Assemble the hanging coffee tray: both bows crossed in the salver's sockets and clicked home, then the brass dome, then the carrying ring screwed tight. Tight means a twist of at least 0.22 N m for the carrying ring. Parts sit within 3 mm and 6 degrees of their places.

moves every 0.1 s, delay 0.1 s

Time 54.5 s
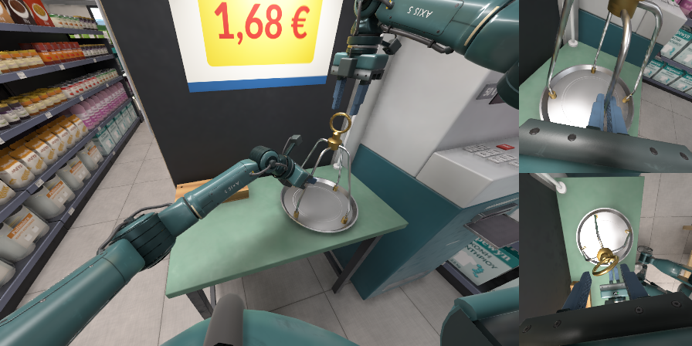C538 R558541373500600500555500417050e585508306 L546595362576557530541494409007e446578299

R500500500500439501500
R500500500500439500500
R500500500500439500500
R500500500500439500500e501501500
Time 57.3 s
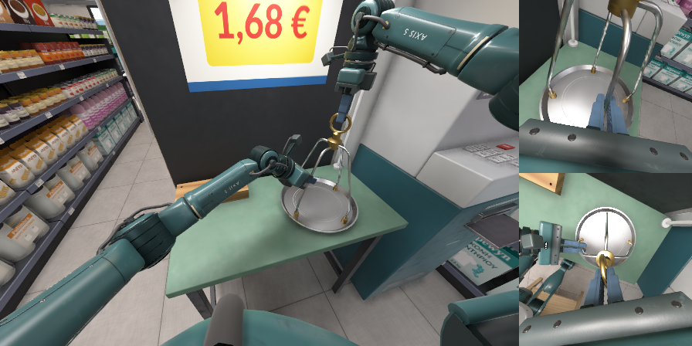C538 R558548373500600501579499562007e589514307 L546595362576557530541494409007e446578299

R500500500499560500500
R500500500499561500500
R500500500500562499500e497493498
R500500500500561499500
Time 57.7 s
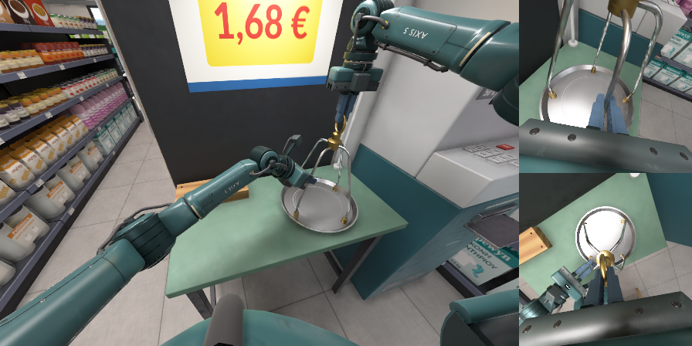C538 R558548373500600501598500478007e588512307 L546595362576557530541494409007e446578299

R500500500499561500500
R500500500500561500500
R500500500500561500500
R500500500500561500500
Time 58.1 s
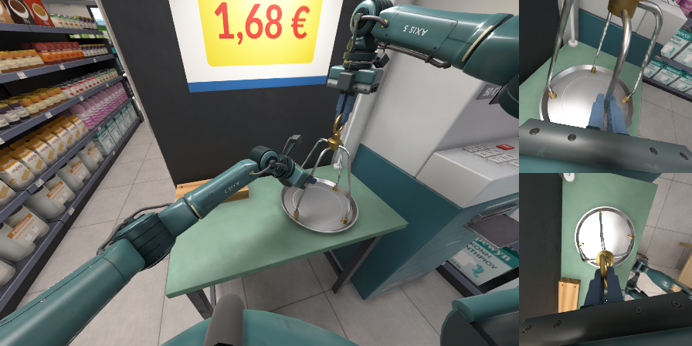C538 R558548373500600501543500410007e588511306 L546595362576557530541494409007e446578299

R500500500499561500500e496493498
R500500500499561500500
R500500500500561500500
R500500500500547500500
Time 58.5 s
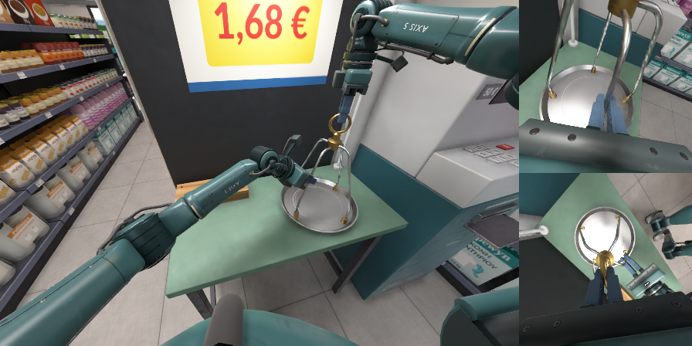C538 R558549373500600500456500410007e587508305 L546595362576557530541494409007e446578299

R500500500500523500500
hold
hold
R500500500500500500517
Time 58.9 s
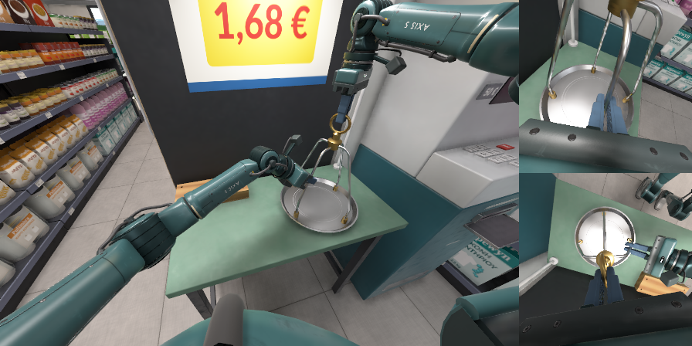C538 R558549373500600500431500428007e587508305 L546595362576557530541494409007e446578299

hold
hold
hold
R500498500500496500526
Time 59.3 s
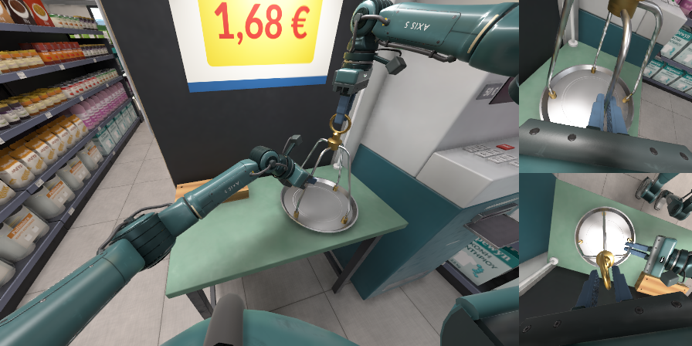C538 R558549373500600500431500428024e587508305 L546595362576557530541494409007e446578299

R500487500500475500500
R500478500500453500500
R500482500500442500500
R500494500500440500500
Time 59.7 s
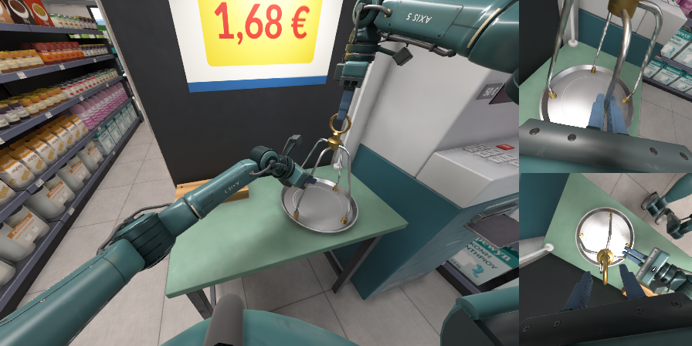C538 R558542373500600500469500405050e585507306 L546595362576557530541494409007e446578299

R500500500500438500500
R500501500500439500500
R500500500501439500500e502501500
R500500500501439500500
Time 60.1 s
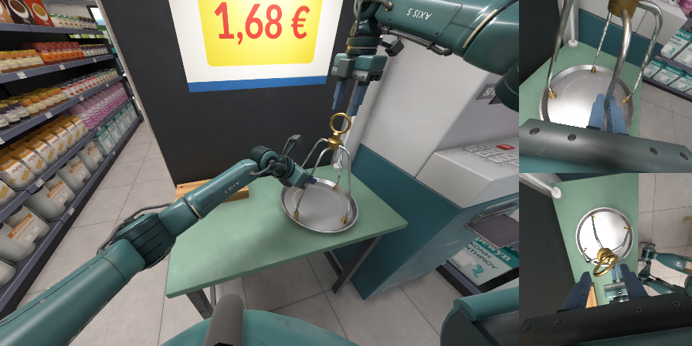C538 R558542373500600500556500417050e585509307 L546595362576557530541494409007e446578299

R500500500500439500500
R500500501500440500500
R500500501500440500500
R501500500500439500500
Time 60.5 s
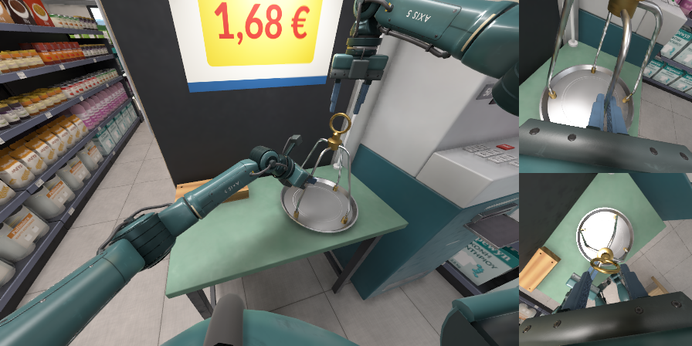C538 R558542373500600501598500481050e586510307 L546595361576557530541494409007e446578299

R500500500500439500500
R500501500500439500500
R500500500500440500500e501501500
R500500500500439501500
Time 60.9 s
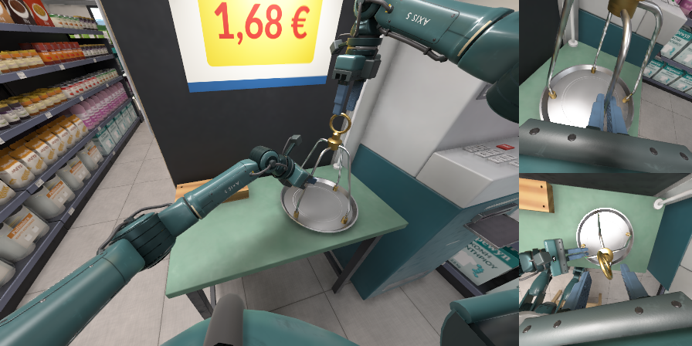C538 R558542373500600501568499573050e586512308 L546595362576557530541494409007e446578299

R499500500500439501500
R500500500500439500500
R500500500500439500500
R500500500500440500500
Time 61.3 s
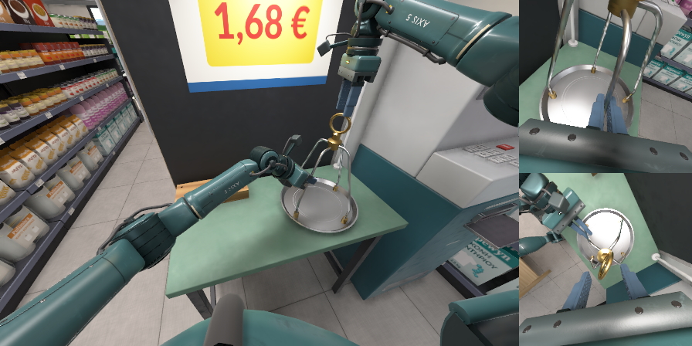C538 R558542373500600501497499600050e586513308 L546595361576557530541494409007e446578299

R500500500500439500500
R500501500500439500500e500501500
R500507500500439500500
R500513499500447500460
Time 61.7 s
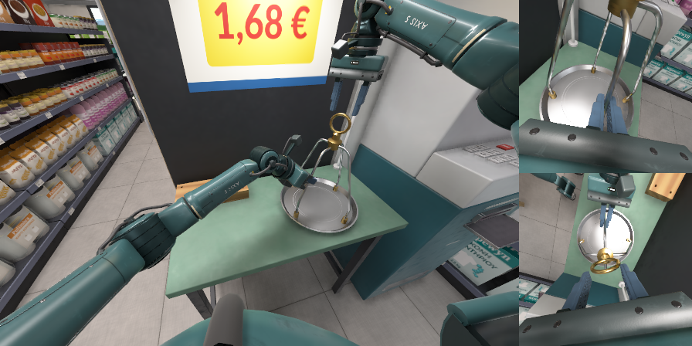C538 R558542373499600500420499560050e586515309 L546595362576557530541494409007e446578299

R500516500500488500460
R500514500500530500460
R500510500500552500464
R500504500500556501500e502497499
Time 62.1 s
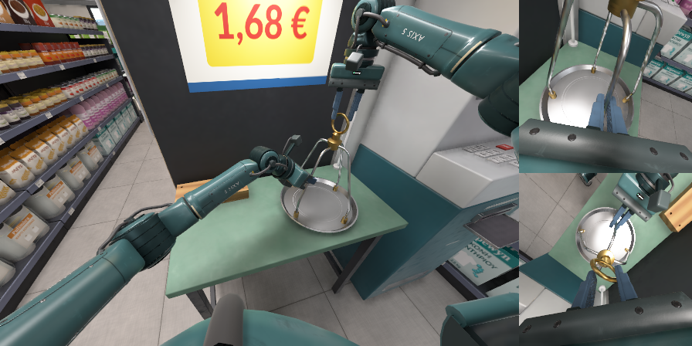C538 R558548373500600501409500541027e589518309 L546595362576557530541494409007e446578299

R500500500500556500500e501495497
R500500500500557500500
R500500500500557500500
R500500500500556500500
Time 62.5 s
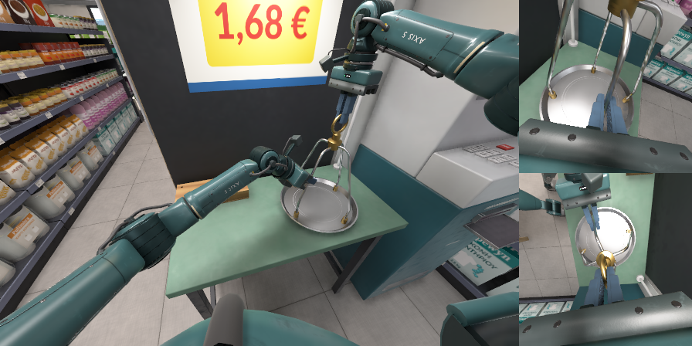C538 R558549373499600501479499598007e590516308 L546595362576557530541494409007e446578299

R500500500500556500500
R500500500500557500500e499494498
R500500500500556500500
R500500500500556500500
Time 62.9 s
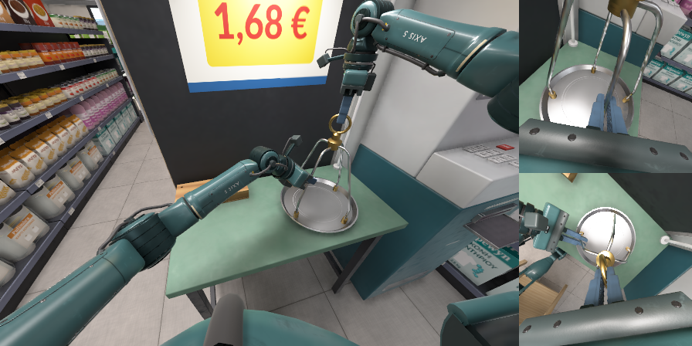C538 R558549373500600501549499587007e589515308 L546595362576557530541494409007e446578299

R500500500500556500500
R500500500500556500500
R500500500499556500500
R500500500499556500500
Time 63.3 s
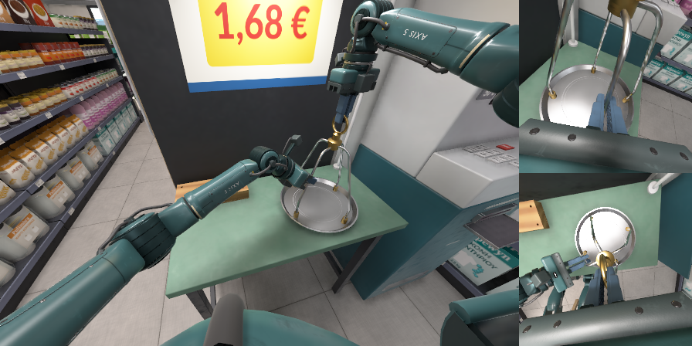C538 R558549373500600502597499523007e589514307 L546595362576557530541494409007e446578299

R500500500500557500500e497493498
R500500500500556499500
R500500500500557499500
R500500500500557500500
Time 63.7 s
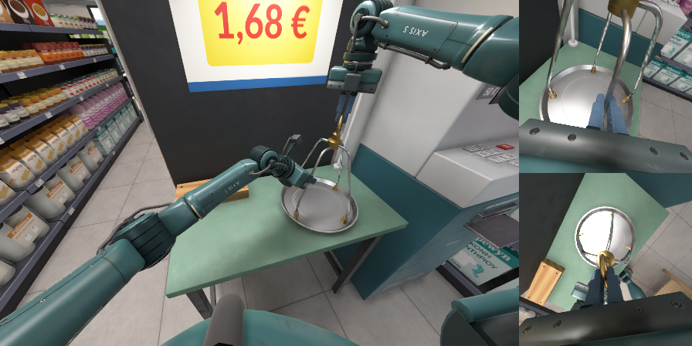C538 R558549373501600501577500436007e588511306 L546595362576557530541494409007e446578299

R500500500500556500500
R500500500500556500500
R500500500500556500500
R500500500500556500500
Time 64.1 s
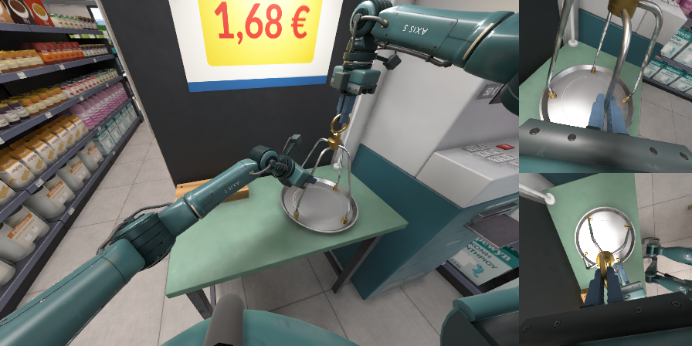C538 R558549373500600500504500400007e587510306 L546595362576557530541494409007e446578299

R500500500500557500500e498493498
R500500500500553500500
R500500500500533500500
hold
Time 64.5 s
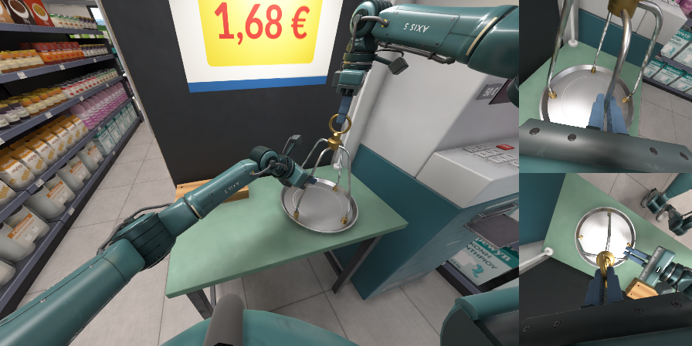C538 R558549373500600500438500421007e587508305 L546595362576557530541494409007e446578299

R500500500500502500500
hold
hold
R500500500500500500517
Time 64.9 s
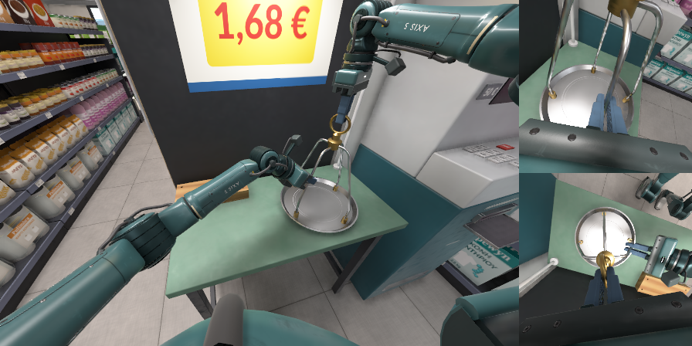C538 R558549373500600500430500429007e587508305 L546595362576557530541494409007e446578299

hold
hold
hold
R500498500500496500526
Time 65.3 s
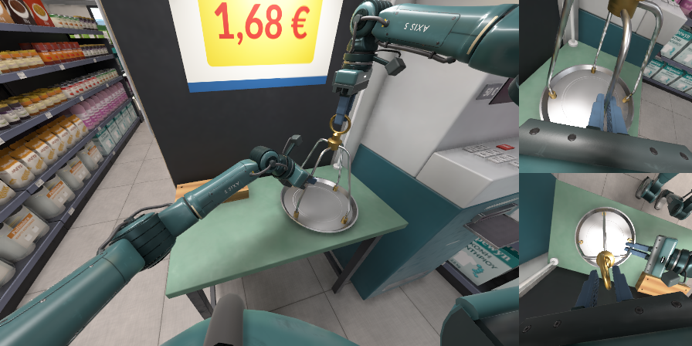C538 R558549373500600500430500429024e587508305 L546595362576557530541494409007e446578299

R500487500500475500500
R500478500500452500500
R500483500500441500500
R500494500500440500500
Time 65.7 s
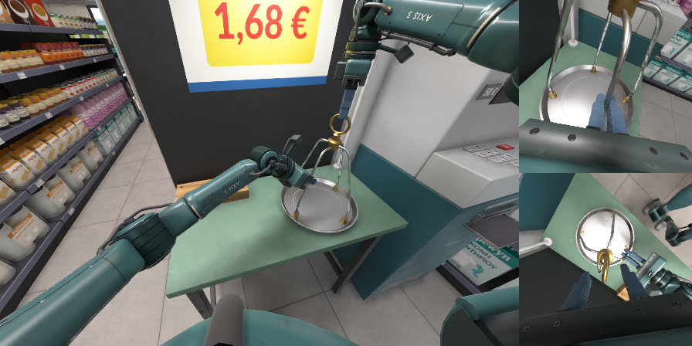C538 R558542373500600500481500402050e585508306 L546595362576557530541494409007e446578299

R500500501500440500500
R500500500500439500500
R501500500500439500500e501501500
R500500500500439500500
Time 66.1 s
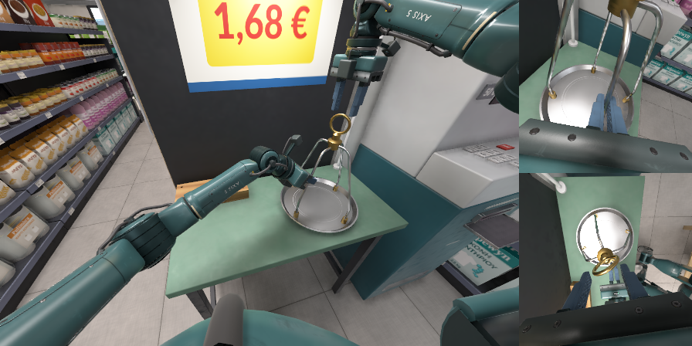C538 R558542373500600500564500423050e585509307 L546595362576557530541494409007e446578299

R500500500500439500500
R500501500500439500500
R500501500500439501500
R500500500500439501500
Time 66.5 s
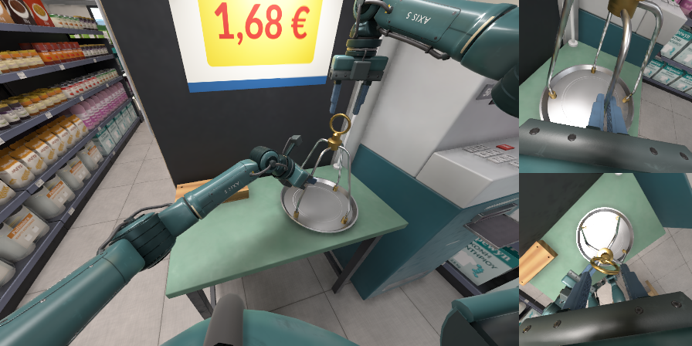C538 R558543373501600501600499491050e586511307 L546595362576557530541494409007e446578299

R500500500500439500500
R500500501501439500500
R499500500501439500500
R500500500500440500500e500500500
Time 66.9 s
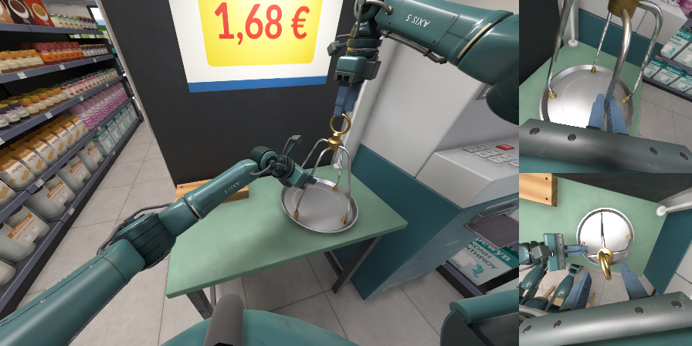C538 R558542373500600501569499573050e587513308 L546595362576557530541494409007e446578299

R500500500500439500500
R500499500500439501500
R500500500500439500500
R500500500500439500500
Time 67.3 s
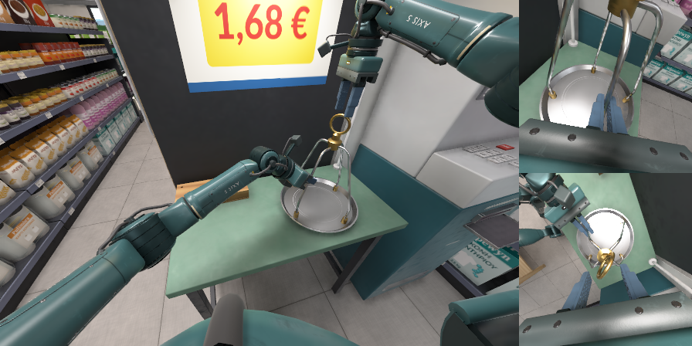C538 R558542373499600501487499599050e587513308 L546595362576557530541494409007e446578299

R500500500500439500500
R500502500500439500500
R500507500500439500500
R500513499500447500460
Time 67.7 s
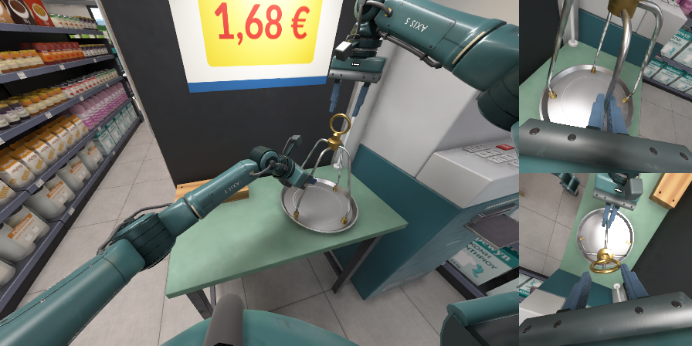C538 R558544373499600501409499541050e587516309 L546595362576557530541494409007e446578299

R500515499500486500460e506504499
R500514500500529500460
R499510501500550500490
R500504501499554500472
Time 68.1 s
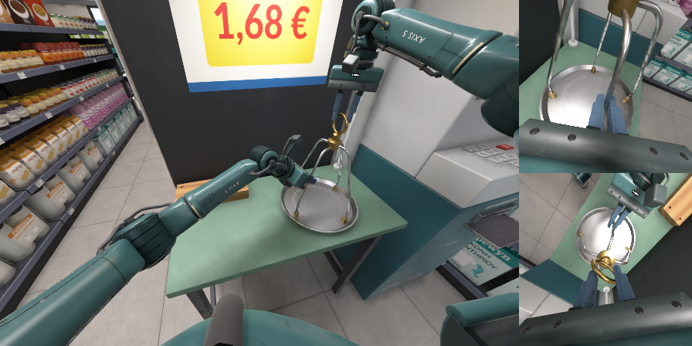C538 R558549373499600501418499557027e589518309 L546595362576557530541494409007e446578299

R500500500500555500500
R500500500500554500500
R500500500500554500500
R500500500500555500500e500494498
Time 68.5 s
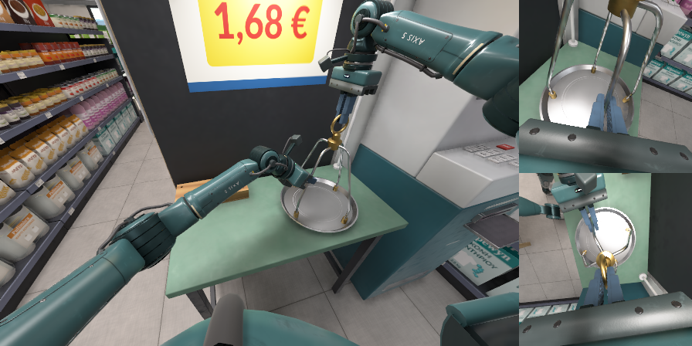C538 R558549373499600501484499599007e589517308 L546595362576557530541494409007e446578299

R500500500500554500500
R500500500500554500500
R500500500500554500500
R500500500500554499500
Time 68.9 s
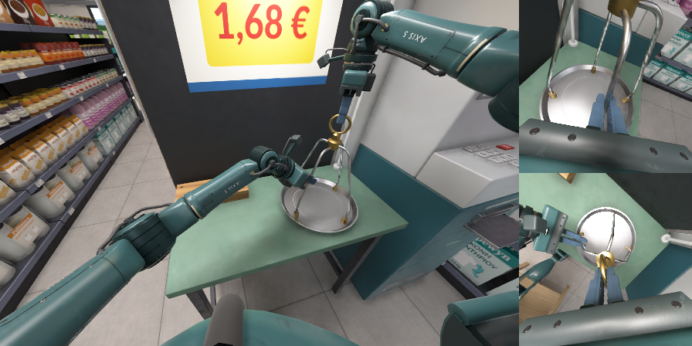C538 R558549373499600501559499580007e590515308 L546595361576557530541494409007e446578299

R500500500499554499500
R500500500499555500500
R500500500500554500500e499494498
R500500500500554500500
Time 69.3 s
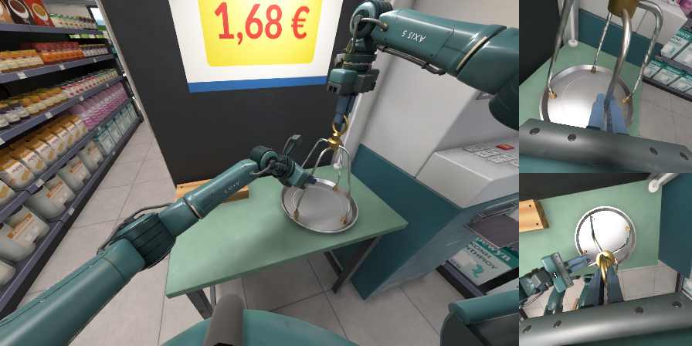C538 R558549373500600501597500523007e589515308 L546595362576557530541494409007e446578299

R500500500500554500500
R500500500500553500500
R500500500500547499500
R500500500500539499500
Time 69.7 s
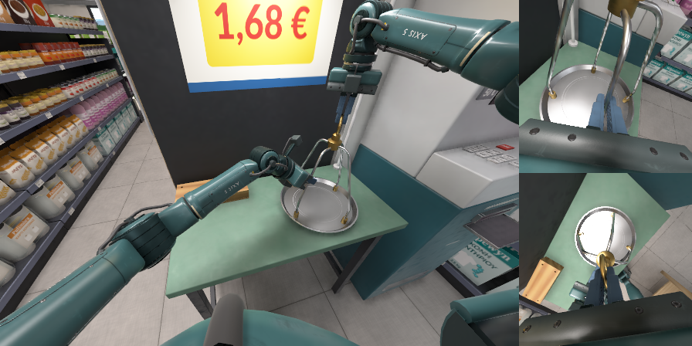C538 R558549373500600501586500448007e589513307 L546595362576557530541494409007e446578299

R500500500500531500500
R500500500500525500500
R500500500500521500500
R500500500500517500500
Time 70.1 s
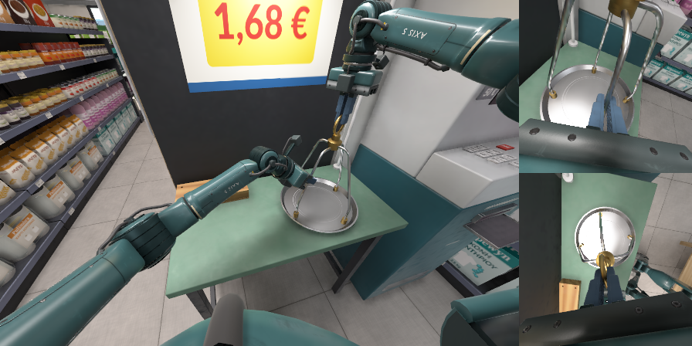C538 R558549373501600500556500417007e588512307 L545595362576557530540495409007e445578299

R500500500500511500500
hold
hold
R500500501500503500516 L502500499499500500517
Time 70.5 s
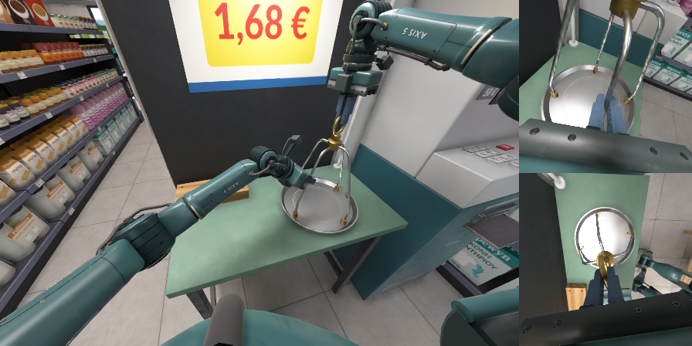C538 R558549373501600500549500413008e588512307 L545595362576557531540495409007e445578299

hold
hold
hold
R499499500500500500516 L499500500500500500516
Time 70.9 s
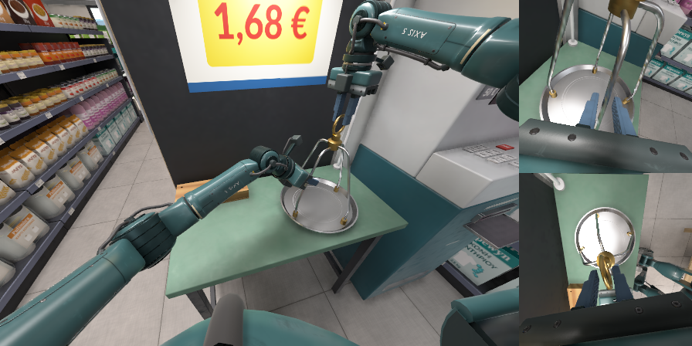C538 R558549373501600500547500412024e588512307 L546595362576558530540494409024e446578299

R500494500e496494499 L497498499
R500487499 L493495498
R500480497503500500500 L487490495
R500477493506500500500 L481486492
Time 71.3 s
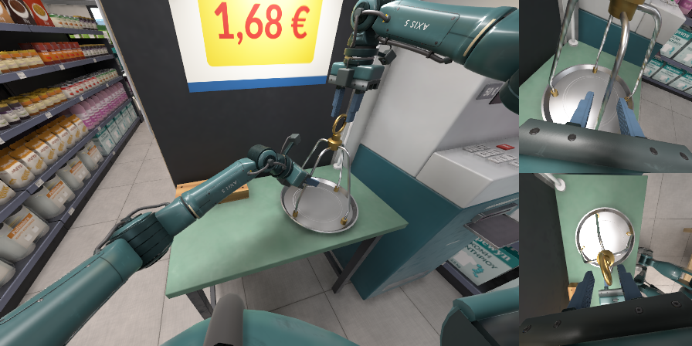C538 R558546373501600501548500412040e587510306 L544593361576558530540494409040e444578299

R500482484512500500500 L476486490
R500491476517500500500 L473487489
R500497470521500500500 L470491487
R500500467523500500500 L467492486
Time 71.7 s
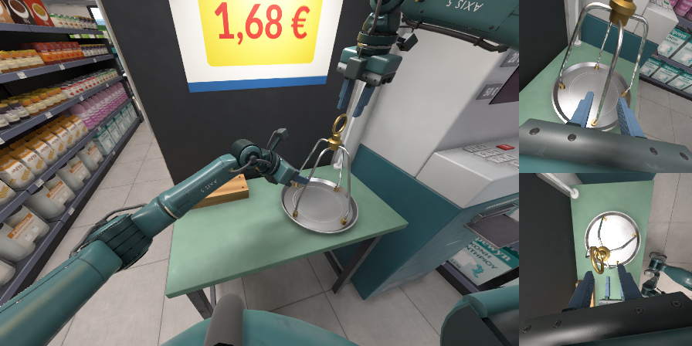C538 R558539364501597525547521415040e602507293 L531587356576558530541495409040e430579298

R499501464525500499500 L470494487
R498502463525500499500 L478496490
R498501468522499500500 L487498494
R499501477516499500500
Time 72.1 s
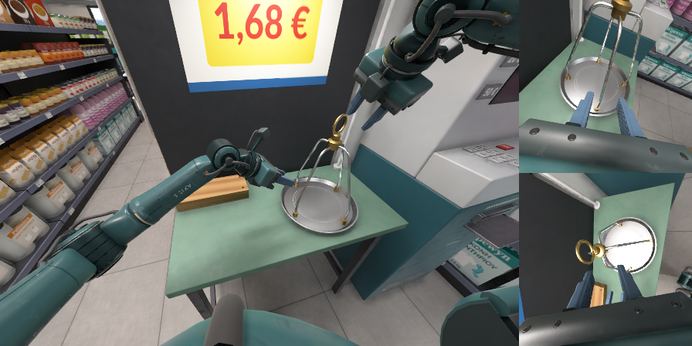C538 R558540351503583555548548426040e615512282 L522586352576558530541495409040e422580296

R499501487509500500500
R499501495
hold
hold
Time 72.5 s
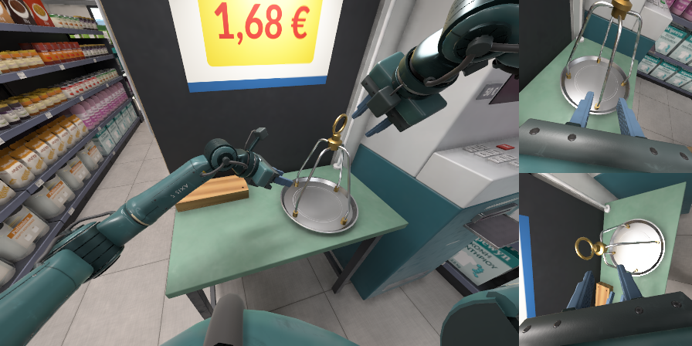C538 R557540346502576565548556432040e620517276 L521586352576558530540494409040e421580295

hold
hold
hold
hold
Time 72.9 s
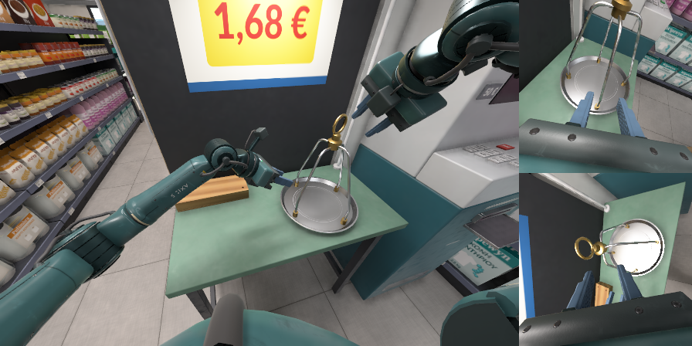C538 R557540346502576565548556432040e620517276 L521586352576558530540494409040e421580296

hold
hold
